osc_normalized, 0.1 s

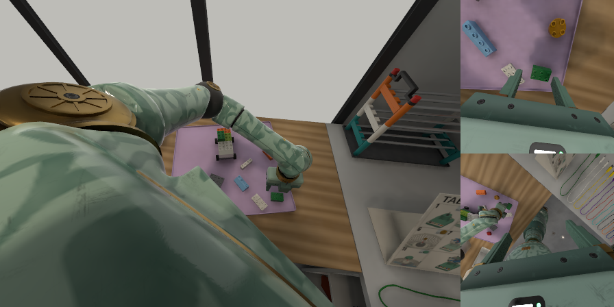R 391 -131 521, 0 0 -100, 0 -100 0, 110. L 389 116 72, 0 1 -100, 66 -75 0, 59. Base. Head 47 56. Camera 88 52 686, 38 41 -83, 73 -68 0

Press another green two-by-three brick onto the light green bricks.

[0.000, 0.000, 0.000, 0.000, 0.000, 0.000, -1.00, 0.002, -0.026, -0.044, 0.000, 0.000, 0.000, -0.08, 0.000, 0.000, 0.000, 0.000, 0.000]
